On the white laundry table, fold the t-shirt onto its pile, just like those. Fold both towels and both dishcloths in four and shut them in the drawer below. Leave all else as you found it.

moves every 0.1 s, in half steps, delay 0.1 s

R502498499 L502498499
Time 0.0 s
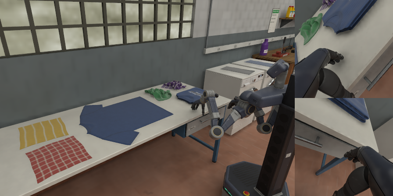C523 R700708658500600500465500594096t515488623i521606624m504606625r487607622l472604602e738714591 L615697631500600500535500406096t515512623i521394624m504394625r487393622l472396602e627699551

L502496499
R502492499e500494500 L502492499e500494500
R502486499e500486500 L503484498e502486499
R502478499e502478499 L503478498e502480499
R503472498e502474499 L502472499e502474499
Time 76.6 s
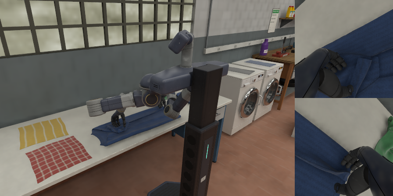C523 R537694646516597480440526575047t514516625i521577625m504578625r488578622l473580609e548666568 L456693566520597484574474438047t515484624i521422625m504422625r487422622l472420609e436618486

R512500486 L525498483e500498496
R512500488 L525498483
R512500488 L525498483
R512500486 L525498483
R512498486 L526500482
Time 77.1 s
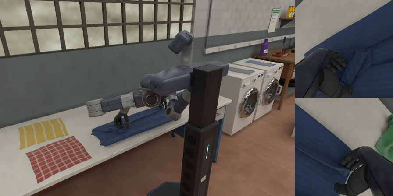C523 R539694642516597480440526575047t514516625i521577625m504578625r488578622l473580609e551668565 L462693561520597484574474438047t515484624i521422625m504422625r487422622l472420609e436618485

R512498486 L526498482
R514498484 L526498482
R515500486e505502490 L525498480
R514500484 L528498481
R514498484 L528498481
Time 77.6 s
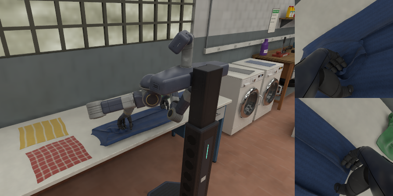C523 R542694638516597480440526575047t514516625i521577625m504578625r488578622l473580609e554670562 L469693556520597484575474439047t515484624i521422625m504422625r487422622l472420609e437619483

R517496482 L528496476e501500497
R518494480 L528494473e500498493
R519492477 L530494472e501500495
R519488477 L530490477
R519462481 L520466495
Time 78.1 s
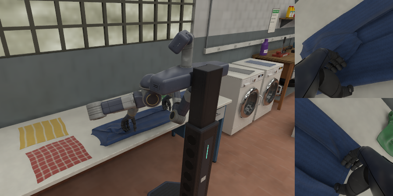C523 R547693633516597480440526575047t514516625i521577625m504578625r488578622l473580609e558672558 L476692549520597484575474439047t515484624i521422625m504422625r487422622l472420609e437620481

R518436487 L508438514
R516426488 L502426522
R516424488 L501426525e490466530
R517424490e433452536 L503426524e491462531
R517428490e400420524 L504430521e493466527
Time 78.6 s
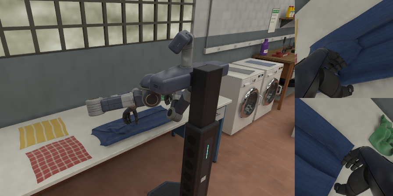C523 R551676629516597480440526576047t514516625i521577625m504578625r488578622l473580609e551668564 L478676552520597484575474439047t515484624i521422625m504422625r487422622l472420609e435615486

R511456491e422432510 L501456513
R503486493
L502498499
hold
hold
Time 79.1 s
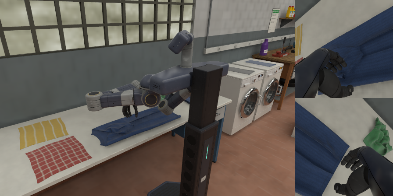C523 R553667627516597480440526576047t514516625i521577625m504578625r488578622l473580609e537657567 L478666555520597484574474439047t515484624i521422625m504422625r487422622l472420609e434610490

hold
hold
L504500500
L504500500
hold
hold
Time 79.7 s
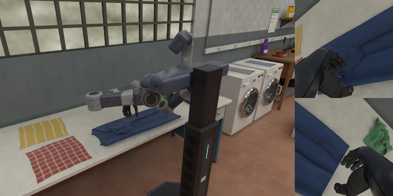C523 R553667627516597480440526575047t514516625i521577625m504578625r488578622l473580609e537657567 L479667555520597484574474438047t515484624i521422625m504422625r487422622l472420609e434610490

R502498499 B499497500
B496486500
B491471499
B487458499
B485453499
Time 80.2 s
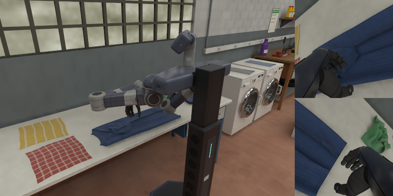C523 R560666630517596480440526575047t514516625i521577625m504578625r488578622l473580609e543657570 L486667558521596484574474438047t515484624i521422625m504422625r487422622l472420609e440610493

B486455499
B489464499
B494479500
hold
hold
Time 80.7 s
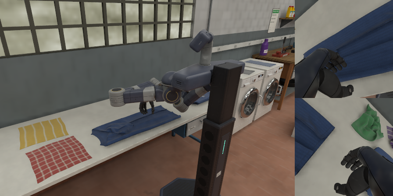C523 R581667638516597479440526576047t514516625i521577625m504578625r488578622l473580609e564657578 L507666567520597483574474438047t515484624i521422625m504422625r487422622l472420609e461610501

hold
hold
hold
hold
hold
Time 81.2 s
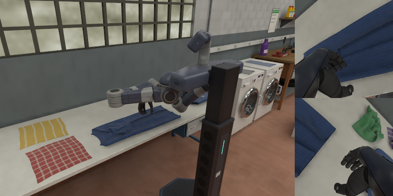C523 R579667638516597480440526576047t514516625i521577625m504578625r488578622l473580609e563657578 L505666566520597483574474438047t515484624i521422625m504422625r487422622l472420609e460610501

hold
hold
R502498499
R500496504503498501500
R496492509505496501500e503502505
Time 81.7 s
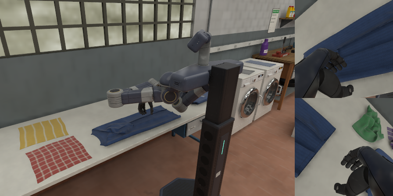C523 R579666638516597480440526576047t514516625i521577625m504578625r488578622l473580609e563657578 L505667566520597483574474438047t515484624i521422625m504422625r487422622l472420609e460610501

R490488515508494502500e506504510
R485482518509494504500e506506513
R480478521512492504500e508506516
R477476523515488505500e510508517
R473472526518486506500e511508519
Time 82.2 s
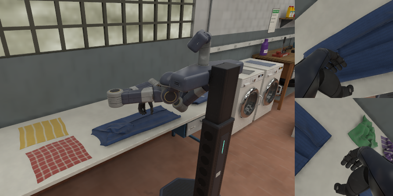C523 R574662643515598490434517573047t514516625i521577625m504578625r488578622l473580609e565658580 L505667566520597483574474438047t515484624i521422625m504422625r487422622l472420609e460610501

R469468526519484505500e514508522
R463466525519480505500e516510523
R458464523519478505500e520510525
R453464519521476504500e521510527
R452466513521474504500e524512528
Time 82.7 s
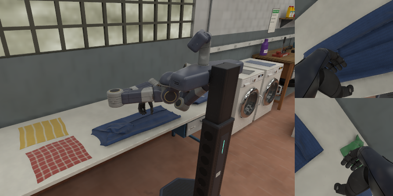C523 R564653651511599511421502562047t514516625i521577625m504578625r488578622l473580609e569660587 L505667566520597483574474438047t515484624i521422625m504422625r487422622l472420609e460610501

R448470506518472503500e527512528
R443474499517470501500e529512529
R443482490514468501500e532512530
R442490482511466498500e534512529
R441498473510464497500e537512529
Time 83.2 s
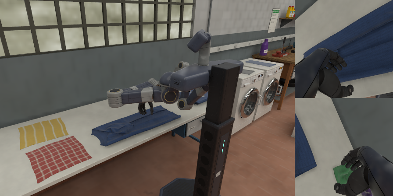C523 R547646652505596528407494536047t514516625i521577625m504578625r488578622l473580609e576663595 L505667566520597483574474438047t515484624i521422625m504422625r487422622l472420609e460610501

R445510463506462494500e538512528
R449516458503462493500e538510528
R452502459504462500500e534500536
R455478464508462505500e527490549
R461462467510464505500e525478560
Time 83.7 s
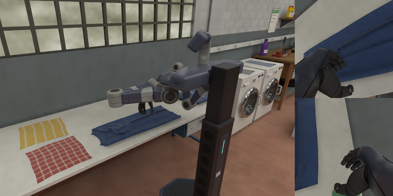C523 R532647642498594535400497500047t514516625i521577625m504578625r488578622l473580609e586665603 L505667566520597484574474438047t515484624i521422625m504422625r487422622l472420609e460610501

R470466467511466503500e531474563
R478480464509466499500e537472561
R489488467508466498500e544470560
R502488476511466498500e555466563
R512490481512466500500e566462563
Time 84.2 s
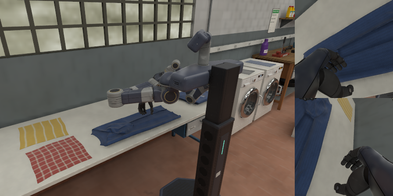C523 R524641633486590541405500468047t514516625i521577625m504578625r488578622l473580609e595658620 L505667566520597484574474438047t515484624i521422625m504422625r487422622l472420609e460610501

R520500483509466499500e577460556
R529512482504468495500e581458549
R536524483499474491500e585458540
R543532483494478490500e586458530
R551538480490482487500e585458521
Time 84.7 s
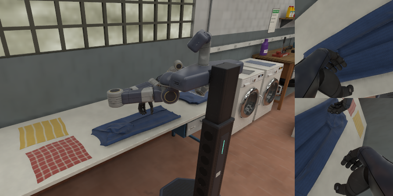C523 R531645628479589540418507443047t514516625i521577625m504578625r488578622l473580609e616647634 L505666566520597483574474438047t515484624i521422625m504422625r487422622l472420609e460610501

R556542480486486485500e581460514
R557544482482490485500e577462507
R557542482480494486500e573464500
R557538482480498486500e568466496
R554534481479502489500e560468491
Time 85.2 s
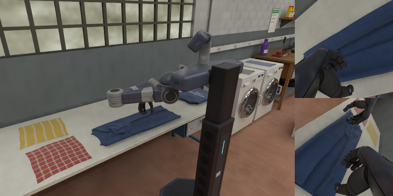C523 R546657623488596524426507434047t514516625i521577625m504578625r488578622l473580609e638636637 L505666566520597483574474438047t515484624i521422625m504422625r487422622l472420609e460610501

R550528481479504489500e555472490
R545524482480504491500e545474489
R539520483483504492500e538478489
R532516487484504493500e531482490
R526512489488504496500e527486491
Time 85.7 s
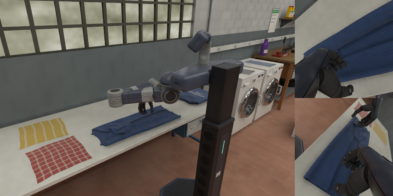C523 R559665617498600506424502435047t514516625i521577625m504578625r488578622l473580609e653628634 L505666566520597483574474438047t515484624i521422625m504422625r487422622l472420609e460610501

R520508490491504496500e515490493
R512504493e510492497
R505502497497502499500
hold
hold
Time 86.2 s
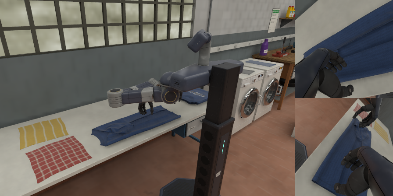C523 R563666616500600500422500437047t514516625i521577625m504578625r488578622l473580609e657626632 L505667566520597483574474438047t515484624i521422625m504422625r487422622l472420609e460610501

R501500497i500501500r500501500l500501500 L503500524503514501500
R500504496 L504502549504528502500m500499500r500499500
R498506497 L503502559504532502500
R499504498t501499500m500501500l500501500 L503502559505532501500t500501500i500499500l500499500
R499504498 L504500556505532501500
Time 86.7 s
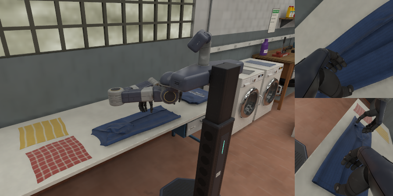C523 R562667615500600499422500437047t514516625i521578625m504578625r488579622l472581609e657627632 L505667577516597482561476424047t515484624i521422625m504422625r487421622l472420609e460610506

R500504496i500501500r500501500 L504500553505532501500r500499500e502496529
R500504496 L504502556505532501500
R500504496 L502502557505530501500i500499500m500499500l500499500
R498506497 L504502556505530501500
R498506497t500499500i500501500m500501500r500501500l500501500 L504502556507532503500t500501500r500499500
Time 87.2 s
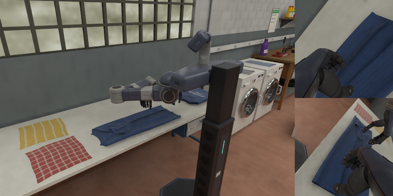C523 R562669615500600500422500437049t515515625i521579625m504579625r487579621l472581610e657627632 L506668593509598482535480409049t514485624i521421625m504421625r487421622l472418609e461611515

R500504496 L503500555507532503500
R500504496 L503500555505532501500m500499500e504498530
R498504497 L503502555505532501500
R498504497t500499500m500501500l500501500 L502500557505530501500t501501500i500499500l500499500
R498504497 L502500557505530501500
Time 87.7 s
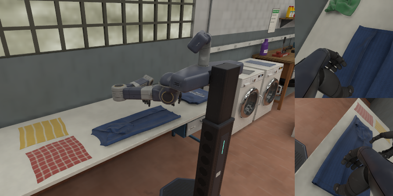C523 R561670614500600500422500437050t515514625i521580625m504580625r487580621l472582610e656629632 L506669609502599485506485401050t514486624i521421625m504420625r487420622l472418609e462611524

R499506494 L504504553505532501500
R499506494 L517508548507534500500e514512534
R499508494 L533510543506534499500e517512539
R498510497502500499500 L538512540505532497500
R498512497 L538514540507532496500
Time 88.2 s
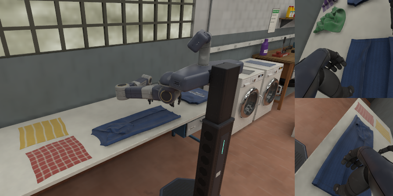C523 R561673614500600500422500437051t515513625i521580625m504580625r487580621l472583610e656629632 L511671624498599489475489404052t515486624i521420625m504420625r487420622l472417609e466614535

R498510497 L537514541508534498500
R498510497 L537514541506534499500
R498510497 L537512541505534497500
R497510495 L538514540505534497500e533518543
R497510495 L538514540505534497500e537514545
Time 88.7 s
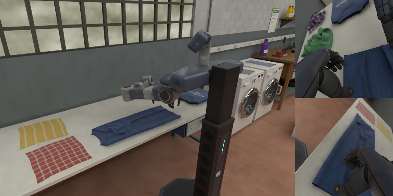C523 R560676613500600500422500437052t515513625i521580625m504580625r487580621l472583610e655631632 L521675636498600495445495417052t515486624i521420625m504420625r487420622l472417609e473621546

R500510496 L537514541506534499500
R500510496 L536514539506534499500
R498510497 L534512536505530497500
L522506521503518498500
hold
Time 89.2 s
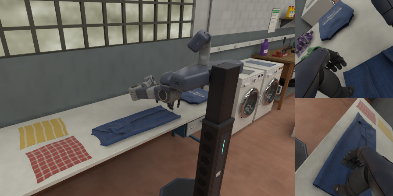C523 R559679613500600500422500437052t515513625i521580625m504580625r487580621l472583610e654632631 L531679647500600499423499437052t515486624i521420625m504420625r487420622l472417609e485625559

hold
L497498495502500499500
hold
hold
hold
hold
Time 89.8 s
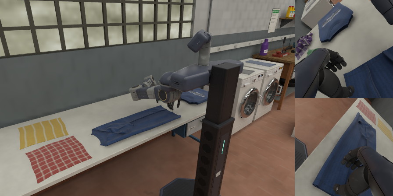C523 R559679613500600500422500437052t515513625i521580625m504580625r487580621l472583610e654632631 L531679648500600500422500438052t515486624i521420625m504420625r487420622l472417609e487626560

R500498496 L498498497
R497498495
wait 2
R501500497
hold
R501514497 L501512497
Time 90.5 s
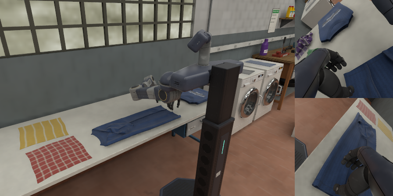C523 R559679613500600500422500437052t515513625i521580625m504580625r487580621l472583610e654632631 L531679648500600500422500438052t515486624i521420625m504420625r487420622l472417609e486626560

R501538497498500501500e502514492 L502538496502500499500
R501556497e503524486 L504556495
R501560497499500503500e503530482 L502560496503500498500
R501550497499500503500e502526485 L502550496
R501532497e499516491 L502532496
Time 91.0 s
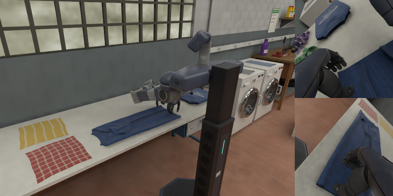C523 R559690612499600499422499437052t515513625i521580625m504580625r487580621l472583610e655637628 L532690647501600501422502438052t515486624i521420625m504420625r487420622l472417609e488632559

R499518498e498508497 L501518497
R499516498e499506498 L501514497
R501516497 L501514497
R501516497 L501516497
R501512497 L499512498
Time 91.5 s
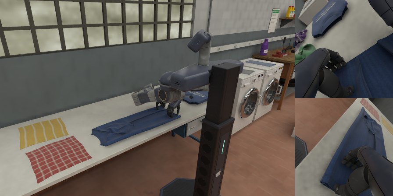C523 R559697612499600499422498437052t515513625i521580625m504580625r487580621l472583610e655640627 L532697647502600501422502438052t515486624i521420625m504420625r487420622l472417609e490635559

R501506497500500500500
hold
Ri500501500
Rt501501500
hold
Li499500500
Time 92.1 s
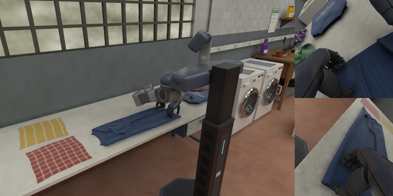C523 R559698612499600499422498438052t514513624i521580625m504580625r487580621l472583610e655641627 L532698647502600502422502438052t515487624i521420625m504420625r487420622l472417609e491636559

Rt501504500i500498500m500499500r500494500l500494500 Lt500496500i500502500m500501500r500505500l500506500
R499506498t501511499i500494499m500497499 L498504497t500489500i500505500m500503500
Rt502519497i500491499m500495499 Lt501483498i500509499m500504499
Rt502519497i500491499m500494499r500498500l500497500 Lt501483497i500509499m500505499r500503500l500503500
Rt501513498i500493500m500494500r500496500l500496500 Lt501489498i500507499m500505500r500505500l500504500
Rt500504500m500495500r500495500l500494500 Lt500497500r500506500l500505500
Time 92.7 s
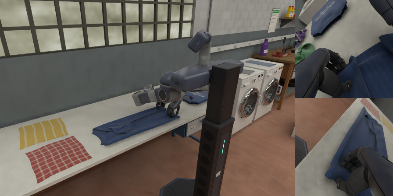C523 R559698612499600499422498438028t516530622i521571624m504575624r487574622l472576610e654641627 L532698647502600502422502438030t516471622i521428625m504425624r487425622l472424609e491636559

Rt500499501r500494500l500494500 Lt500502501i500502500m500503500r500505500l500505500
Rt499497501m500497500r500495500l500495500 Lt499503501m500502500r500504500l500504500
Rt499496501 Lr500503500l500503500
R499504498t499495502i500501501m500499501r500500501l501500500 L497502495t499504501i500499501m500501501r501500500l501500500
Rt500492502i500503501m500502501r500504500l500504500 Lt500506501i500498501m500499501r500496500l500496500
